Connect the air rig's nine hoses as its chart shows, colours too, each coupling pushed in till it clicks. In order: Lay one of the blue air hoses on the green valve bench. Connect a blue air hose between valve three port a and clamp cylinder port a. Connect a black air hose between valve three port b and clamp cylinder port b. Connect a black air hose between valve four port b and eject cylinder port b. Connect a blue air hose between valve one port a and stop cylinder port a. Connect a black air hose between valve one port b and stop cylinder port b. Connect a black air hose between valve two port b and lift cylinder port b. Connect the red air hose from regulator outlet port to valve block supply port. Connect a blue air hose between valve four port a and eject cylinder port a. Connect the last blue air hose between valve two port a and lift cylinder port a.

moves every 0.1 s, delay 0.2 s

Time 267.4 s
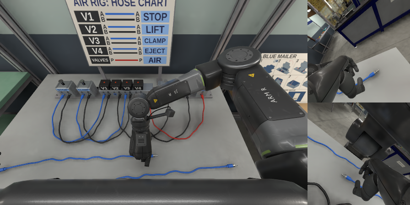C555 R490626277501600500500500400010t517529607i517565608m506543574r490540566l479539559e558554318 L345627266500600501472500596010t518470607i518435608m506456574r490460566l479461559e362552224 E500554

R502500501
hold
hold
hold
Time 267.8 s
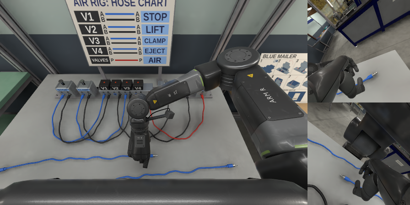C555 R490626277500600500500500400010t517529607i517565608m506543574r490540566l479539559e558555318 L345626266500600501472499596010t518470607i518435608m506456574r490460566l479461559e362552224 E500554

R502500500 L502500502
R502500501
hold
hold
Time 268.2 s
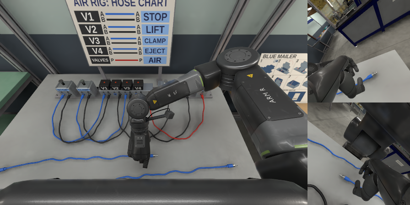C555 R491626277500600500500500400010t517529607i517565608m506543574r490540566l479539559e558555318 L345627267500600500472500596010t518470607i518435608m506456574r490460566l479461559e362552224 E500554

hold
R502513500500499500500 L500512500
R503526500500498500500 L500525500499499500500
R503533500500498500500 L500532500
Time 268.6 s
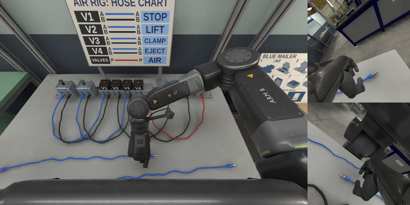C555 R490628277500600500500500400010t517529607i517565608m506543574r490540566l479539559e558555318 L345628267500600501472499596010t518470607i518435608m506456574r490460566l479461559e362552225 E500554

R502530501500498500500 L500529501
R502525501 L500523500
R502519500 L501517500
R501510500 L501508499
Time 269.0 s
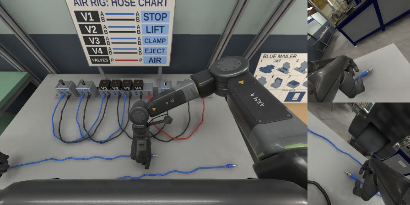C555 R491640277500600500503500400010t517529607i517565608m506543574r490540566l479539559e556563317 L345640267500600499471501596010t518470607i518435608m506456574r490460566l479461559e361552231 E500554

hold
hold
Ri500499501
hold
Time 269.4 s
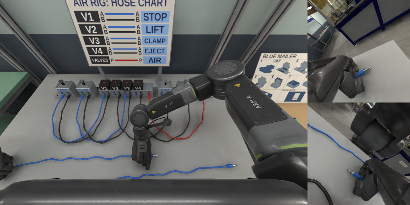C555 R491642277500600500503500400009t517530606i518564607m506543574r490540566l479539559e556564317 L344642267500600500471500596009t518470606i518436607m506456574r490460566l479461559e361552232 E500554

Rt500504500i500496501 Lt500496500i501505501
R501501500i500495501
Rt500504500 L501500501t500496500i500505500
Rt500503500i500495500 Li500505500
Ri500495500 Lt500498500i500505500
Rt500502500
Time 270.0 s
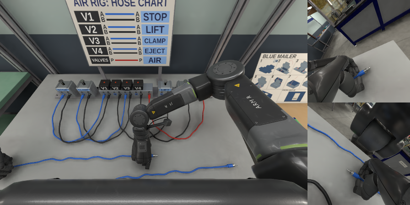C555 R491642277500600500503500400004t517533606i518561608m506543574r490540566l479539559e556564318 L344642267500600500471500596003t518466607i518440608m506456574r490460566l479461559e361552233 E500554

Rt500502500i500496501 Lt500497500i501505500
Rt500499500i500500501 Lt501498498i501504498
Rt501506496i501493496m500500499r500500498l500500499 L501500501t501488493i502511493m500500497r500500498l500500498
R501501502t502515490i503485490m501500497r500500497l500500497 Lt503479486i504519486r500500497
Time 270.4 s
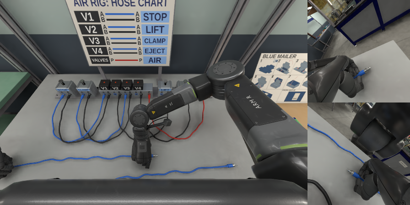C555 R491642277500600500503500400000t517535607i518557608m506543574r490540566l479539559e555564318 L344642267500600499471500596000t518465607i519444608m506456574r490460566l479461559e361552233 E500554

Rt504522485i505480485 Lt503477485i504521485m500500497l501500497
Rt503521486i504481487m500500497r500500497 Lm500500497r500500497
R502496500m500500497r500500497l501501498 L501495500m500500497r500500497l501499498
R501490500i504481488m500500497l501501498 L501489500m500500497l500500498
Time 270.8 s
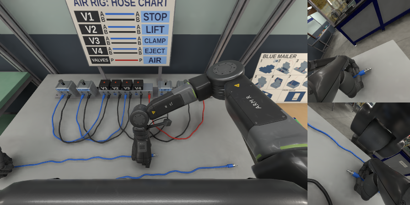C555 R491643277500600500503500400000t518538604i519554605m507543571r490540563l479539557e556564317 L344642267500600499471500596000t518463605i519446606m506456571r490460563l479461557e361552232 E500554

R501481500t503521486i504481487m500500497r500500497l501501498 L501481500t503478485m500500497r500500497l500500498
R500474500i504480487m500500497l500500498 L502474500e503502485
R500470500t503522485i504480486m500500497r500501497l500500498 L502470500i505521485m500500497r500499497l500499498
R500469500 L502469500
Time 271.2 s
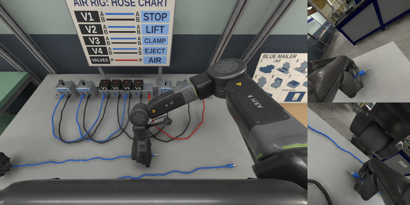C555 R491638277500600500503500400000t518538605i519554606m507543567r490540560l479540554e557561318 L345638267500600500471500596000t518462605i519446607m506456567r491460560l479460554e362552229 E500554

R500476500i505479485m500501498r500501498l500501498 L502476500m500500497l500499498
R500487501 L502486500t503477484i505521484m500499498r499499498l500499498
R501496501m500501498r500501498
hold
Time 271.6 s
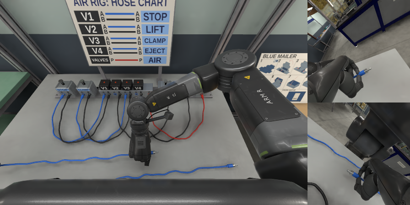C555 R491628277500600500503500400000t518538605i519554607m507544564r490541558l478541552e557555319 L345628267500600500471500596000t518462606i519446607m506456564r491459558l479459552e362552225 E500554

Lr500498499
Rt503523484m500501500r499502499l500501499
hold
L502498501
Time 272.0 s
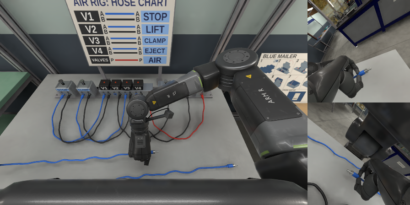C555 R491627277500600500503500400000t518538605i519554607m507544563r490542556l478541551e558555318 L345627267500600500471500596000t518462606i519446607m506455563r490458556l478459551e362552225 E500554

R508493504501498498500 L510493507501505502500
R518486510502495496500 L521485515501510504500
R526479516503492495500 L532479522502516506500
R530478518503491494500 L538477527502518507500
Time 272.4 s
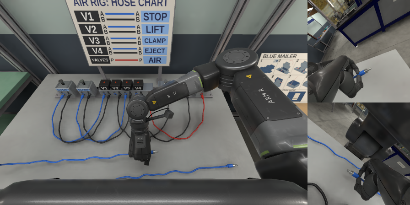C555 R492626278502600501504501400000t518538605i519554607m507545563r490543556l478542551e559553318 L347626268499600500475499597000t518462606i519446607m506455563r490457556l478459551e362552224 E500554

R531479520504490494500 L541478529504519507500
R531480521504489494500 L542480530505519506500
R530482523504488495500 L544483530505519505500
R529484524504488495500 L546485531506519505500
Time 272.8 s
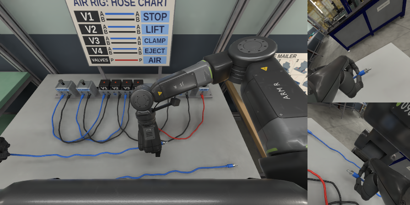C555 R504618285508599506517505402000t518538605i519554607m507545563r490543556l478542551e564544318 L361618278490599506499494600000t518462606i519446607m506455563r490457556l478459551e361551229 E500554

R528487525505488495500 L548487532507518504500
R528489525505487496500 L549489532508518503500
R526492525504487497500 L549491532508518501500
R525494526504487497500 L550493532508518500500e504495544
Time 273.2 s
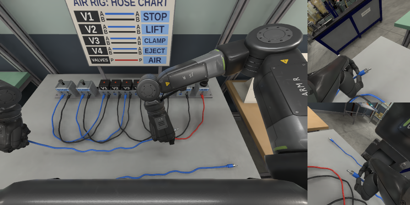C555 R515612294513598513533509406000t518538605i519554607m507545563r490543556l478542551e569538316 L378612290486598517524486596000t518462606i519446607m506455563r490457556l478459551e361551242 E500554

R524496527504487498500 L550496531507516499500e507493547
R523498527504486498500 L550497531508516499500e511492549
R522500526503486499500 L551499531507516498500
R521500526503485499500 L551499530507517497500
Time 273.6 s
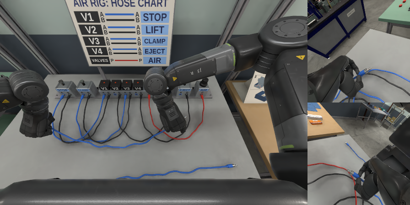C555 R524611305513597521549512414000t518538605i519554607m507545563r490543556l478542551e574536315 L397611303491595530545477586000t518462606i519446607m506455563r490457556l478459551e364549260 E500554

R520500525502485500500 L552501528506517496500
R519502525502484500500 L552502527506518496500
R518503524501483500500 L552503526505519495500
R516504523500482500500e510496496 L551504524504520495500e526497538
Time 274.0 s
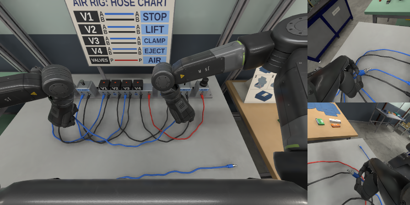C555 R532611315509596526565514426000t518538605i519554607m507545563r490543556l478542551e579534313 L417611315502592539562468572000t518462606i519446607m506455563r490457556l478459551e371548278 E500554

R514505521499482500500 L550505521502520495500
R512506519498481500500 L548505518501520496500
R510507517497481500500 L546506513499520496500
R508509515496481500500 L544508510498521496500
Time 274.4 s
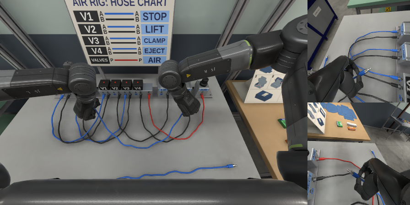C555 R537613324502596526581514443000t518538605i519554607m507545563r490543556l478542551e582534311 L437613324518590540576462552000t518462606i519446607m506455563r490457556l478459551e382547292 E500554

R505510513495482499500 L541509508497521497500
R503511512494482499500 L539509507496520498500
R501514513493482499500 L538509507495520498500
R501517515492482499500 L537510509494520498500
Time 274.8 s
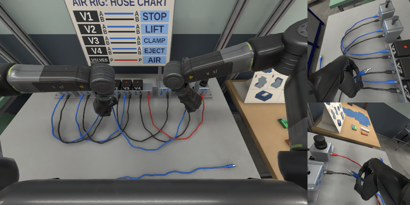C555 R539616330497598520593510464000t518538605i519554607m507545563r490543556l478542551e583535311 L454616328531590530586460531000t518462606i519446607m506455563r490457556l478459551e392549302 E500554

R499522517491483499500 L535509512492518498500
R498525519490485499500 L531508515491516498500
R496527519489488499500 L524506516491513498500e523500513
R496524517491492500500 L515504515493509499500e517499509
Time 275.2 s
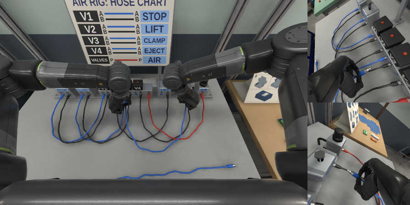C555 R539624336495600507599506486000t518538605i519554607m507545563r490543556l478542551e580540313 L469620331539591512591460512000t518462606i519446607m506455563r490457556l478459551e403552309 E500554

R497515510494496500500 L507501510495504499500
hold
R499500499
L500499498501500500500
